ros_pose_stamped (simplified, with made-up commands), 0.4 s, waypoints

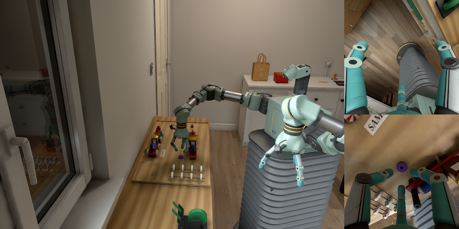R 550 -295 854, 0 -1 -100, -100 4 0, 42, tips 0 -28 146, 25 14 146, -25 14 146. L 364 400 1131, 0 0 -100, 85 -52 0, 142, tips 0 82 147, 71 -41 147, -71 -41 147. Base. Camera 965 1107 1697, -23 -89 -39, -97 25 0
right_pose: {position: {x: 0.5500, y: -0.2954, z: 0.8537}, orientation: {x: 0.692, y: -0.722, z: 0.003, w: 0.002}}
right_gripper: {position: 0.0415}
right_thumb: {thumb_x: 0.0000, thumb_y: -0.0285, thumb_z: 0.1461}
right_index: {index_x: 0.0250, index_y: 0.0141, index_z: 0.1463}
right_middle: {middle_x: -0.0254, middle_y: 0.0143, middle_z: 0.1463}
left_pose: {position: {x: 0.3642, y: 0.3996, z: 1.1306}, orientation: {x: 0.872, y: 0.489, z: -0.001, w: 0.001}}
left_gripper: {position: 0.1421}
left_thumb: {thumb_x: 0.0000, thumb_y: 0.0820, thumb_z: 0.1466}
left_index: {index_x: 0.0711, index_y: -0.0411, index_z: 0.1465}
left_middle: {middle_x: -0.0711, middle_y: -0.0410, middle_z: 0.1465}
base: {forward: 0.0000, left: 0.0000, turn_left: 0.000}

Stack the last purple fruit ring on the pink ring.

right_pose: {position: {x: 0.5505, y: -0.2972, z: 0.8127}, orientation: {x: 0.695, y: -0.719, z: -0.001, w: -0.002}}
right_gripper: {position: 0.0414}
right_thumb: {thumb_x: 0.0000, thumb_y: -0.0270, thumb_z: 0.1461}
right_index: {index_x: 0.0236, index_y: 0.0131, index_z: 0.1463}
right_middle: {middle_x: -0.0240, middle_y: 0.0138, middle_z: 0.1463}
left_pose: {position: {x: 0.3639, y: 0.3991, z: 1.1310}, orientation: {x: 0.872, y: 0.489, z: -0.002, w: 0.001}}
base: {forward: -0.0001, left: 0.0000, turn_left: 0.000}
